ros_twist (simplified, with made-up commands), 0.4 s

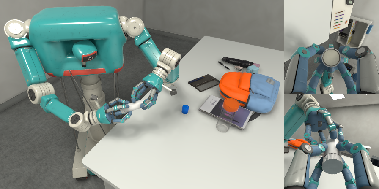R 464 209 178, 7 94 34, 84 13 -53, 25, tips 0 -18 123, 20 0 123, 0 20 122, -18 0 122. L 465 254 197, 49 -63 -60, 87 28 41, 41, tips 0 27 123, 26 0 123, 0 -27 123, -26 0 123. Camera 1018 191 678, -78 10 -62, 13 99 0

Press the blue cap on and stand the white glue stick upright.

right_twist: {linear: {x: 0.000, y: 0.000, z: 0.000}, angular: {x: 0.00, y: 0.00, z: 0.00}}
right_gripper: {position: 0.010}
right_thumb: {thumb_x: 0.000, thumb_y: 0.000, thumb_z: 0.000}
right_index: {index_x: 0.000, index_y: 0.000, index_z: 0.000}
right_middle: {middle_x: 0.000, middle_y: 0.000, middle_z: 0.000}
right_ring: {ring_x: 0.000, ring_y: 0.000, ring_z: 0.000}
left_twist: {linear: {x: 0.004, y: 0.123, z: 0.033}, angular: {x: 0.03, y: 0.00, z: -0.01}}
left_gripper: {position: 0.074}
left_thumb: {thumb_x: 0.000, thumb_y: 0.031, thumb_z: 0.000}
left_index: {index_x: 0.035, index_y: 0.000, index_z: 0.000}
left_middle: {middle_x: 0.000, middle_y: -0.034, middle_z: 0.000}
left_ring: {ring_x: -0.034, ring_y: 0.000, ring_z: 0.000}
